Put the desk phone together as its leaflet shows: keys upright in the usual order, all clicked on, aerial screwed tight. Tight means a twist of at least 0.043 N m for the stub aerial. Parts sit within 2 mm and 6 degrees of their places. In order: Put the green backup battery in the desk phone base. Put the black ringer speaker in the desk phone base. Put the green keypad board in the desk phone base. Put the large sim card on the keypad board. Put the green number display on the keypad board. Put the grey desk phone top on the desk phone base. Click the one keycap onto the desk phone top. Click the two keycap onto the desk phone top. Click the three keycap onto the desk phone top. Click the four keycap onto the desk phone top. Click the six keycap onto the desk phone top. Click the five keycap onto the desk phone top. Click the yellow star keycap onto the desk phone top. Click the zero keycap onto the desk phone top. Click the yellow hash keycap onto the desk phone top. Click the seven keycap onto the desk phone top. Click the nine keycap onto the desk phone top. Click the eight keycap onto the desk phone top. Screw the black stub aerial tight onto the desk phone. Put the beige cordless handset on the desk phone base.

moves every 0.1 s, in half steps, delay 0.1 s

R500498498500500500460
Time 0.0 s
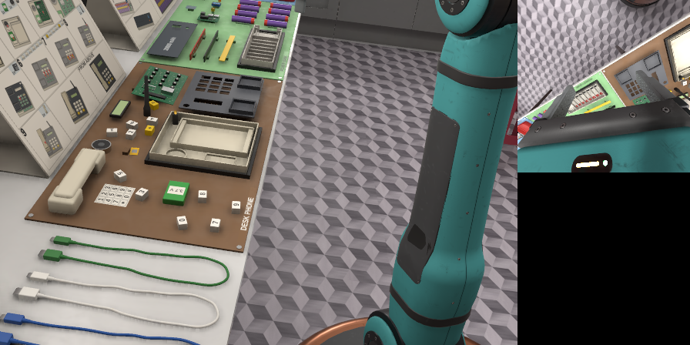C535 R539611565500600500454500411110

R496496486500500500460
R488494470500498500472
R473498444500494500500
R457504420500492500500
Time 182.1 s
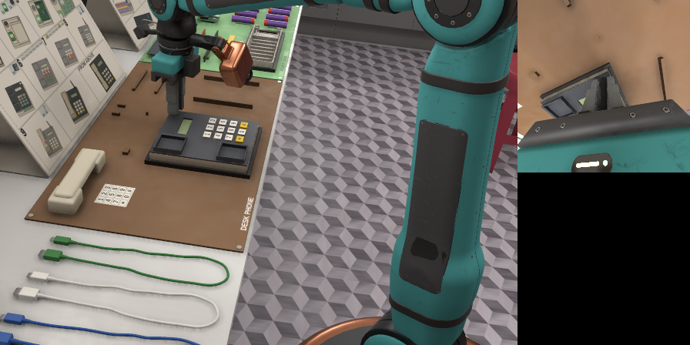C535 R473654517500600501541499591014

R500498498
hold
hold
R500498498500500502510
hold
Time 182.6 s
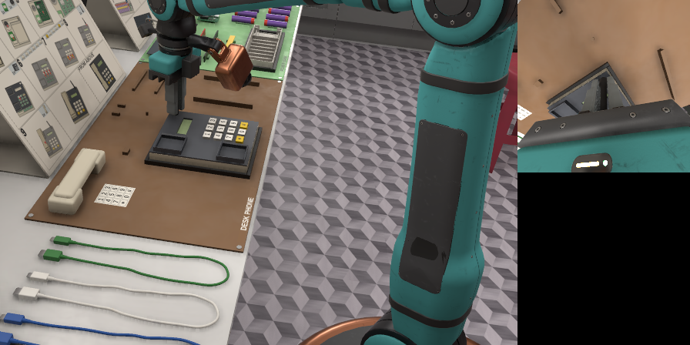C535 R473654517500600500547499588014

hold
hold
R500496498500486500500
R500498498500446500500
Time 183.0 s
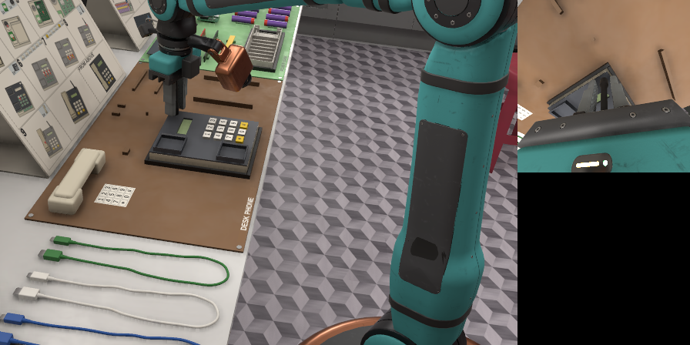C535 R472654517500600500547500588024

R500498498500404500500
R502498498500380500500
R502496498500376500500
R502498498502376500500
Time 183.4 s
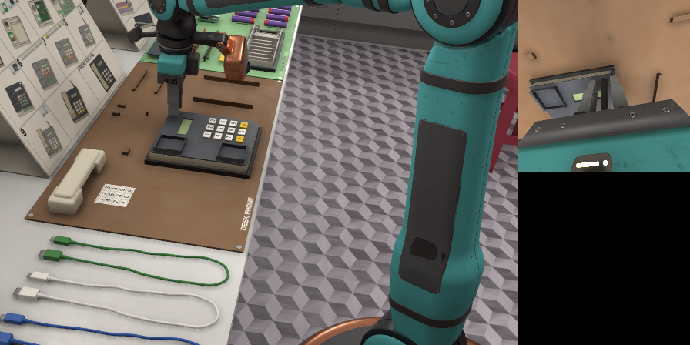C535 R472654517500600500498500600024

R502498498502376500500
R500498498502376500500
R500496498500376500500
R500498498500376500500
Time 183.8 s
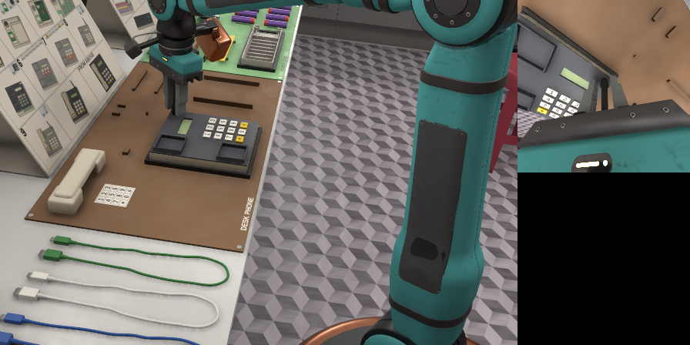C535 R472654517500600500419500559024

R502498500500374500500
R502498500500374502500
R502496498500376502500
R502496498500376502500
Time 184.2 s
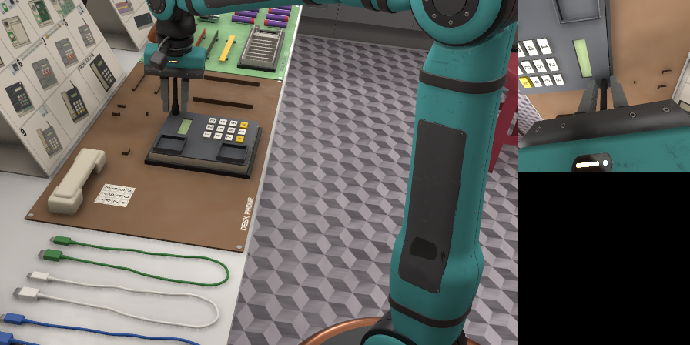C535 R472654517500600500402500481024

R502498498500376500500
R500498498500376500500
R500498498500376500500
R500496498500376502500
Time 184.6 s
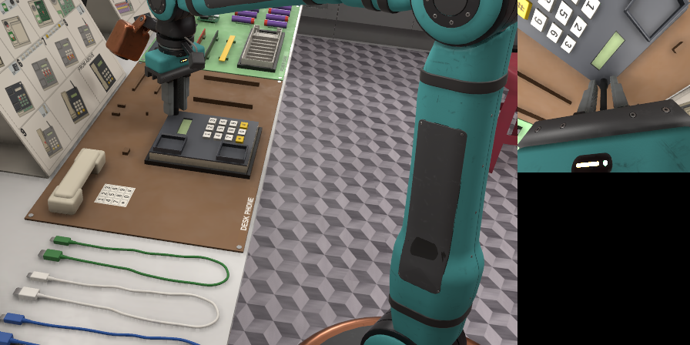C535 R472654517501600500438500421024

R502498500500376500500
R502498500500376500500
R502498498500376500500
R502498498498376500500
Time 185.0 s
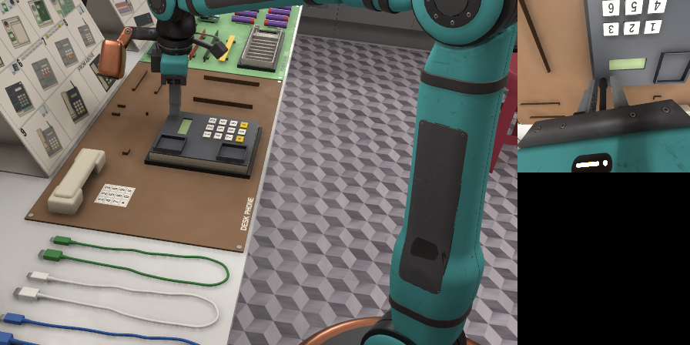C535 R472654517500600501525501403024

R502498498498376500500
R500498500500376500500
R500496498500388500500
R500496498500430498500
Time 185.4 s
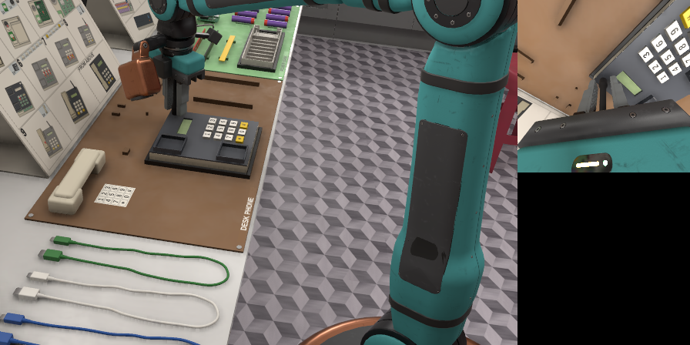C535 R472654517500600500583500444024

R500498498500470498496
hold
R502498498
R502498498500502500496
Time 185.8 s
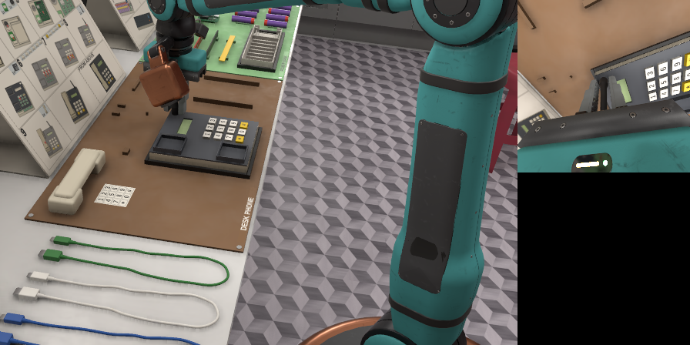C535 R472654517500600500596500472020

hold
R502498498500500500496
hold
R502496498500500500496
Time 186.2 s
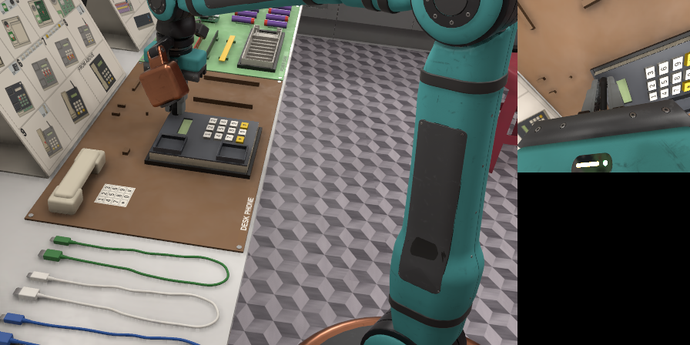C535 R472654517500600500596500472015

hold
R500496498500500500496
R500496498500514500500
R500496500500554500500
R502498500500596500500
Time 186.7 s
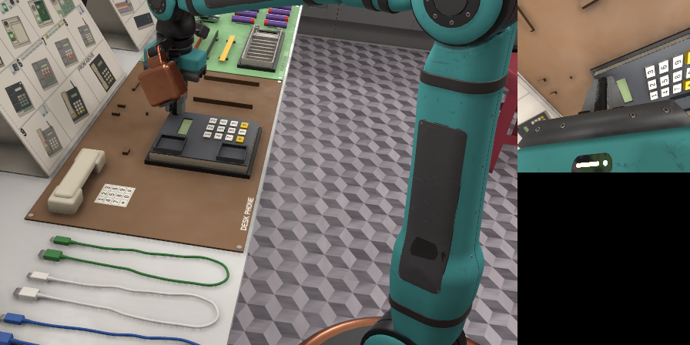C535 R472654517500600500594500466014

R502498498500618500500
R502498498500624500500
R502498498500624500500
R502498498502624500500
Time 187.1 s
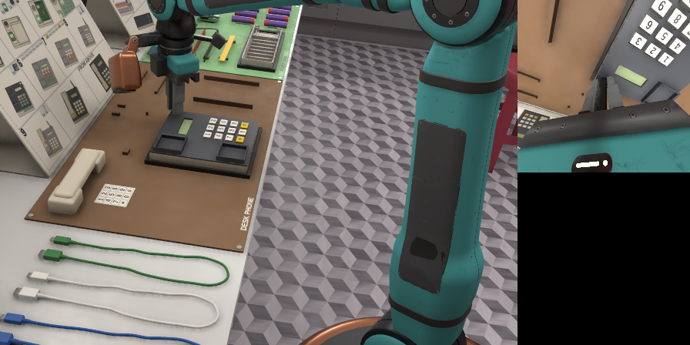C535 R472654517500600500545500411014

R502498498502624500500
R502498498502624500500
R502498498500624500500
R502498496500624500500
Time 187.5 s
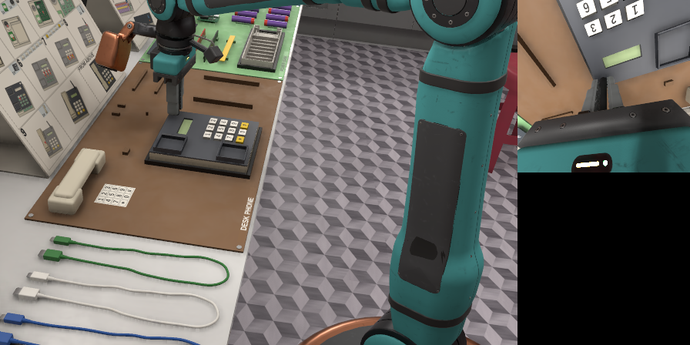C535 R472654517500600500456500410014

R502498496502624500500
R502498496502624500500
R502498496500624500500
R502498496500626500500
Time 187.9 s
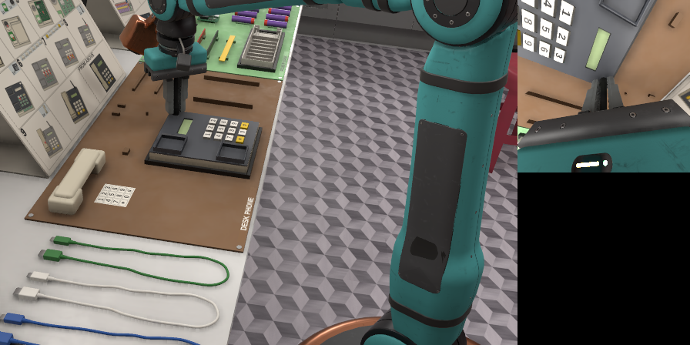C535 R472654517500600500405500470014

R500498496500626500500
R500498496500624500500
R500498496500624500500
R500498496500624500500
